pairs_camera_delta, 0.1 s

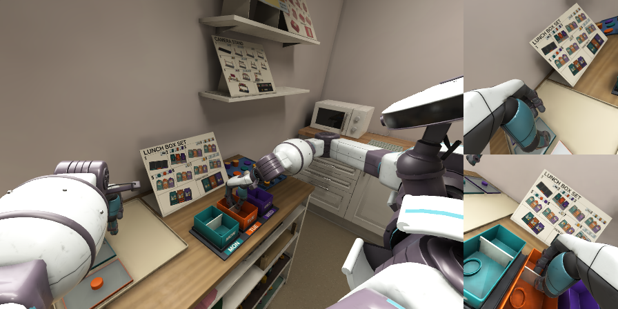R 14 213 889, -10 90 43, -77 -34 54, 3, tips 21 45 153, 34 68 154, 10 68 155. L -360 206 635, -7 91 41, 41 40 -82, 44, tips 22 -26 153, 34 -90 155, 9 -90 154. Base. Camera 628, 7 -91 -41

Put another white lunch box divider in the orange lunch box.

R: position x=+0 y=+0 z=+0 grip=+6 thumb thumb_x=+0 thumb_y=-3 thumb_z=+0 index index_x=+0 index_y=+3 index_z=+0 middle middle_x=+0 middle_y=+3 middle_z=+0 | L: grip=+1 thumb thumb_x=+0 thumb_y=+0 thumb_z=+0 index index_x=+0 index_y=+0 index_z=-1 middle middle_x=+0 middle_y=+0 middle_z=+0 | base forward=+0 left=+0 turn_left=+0.0
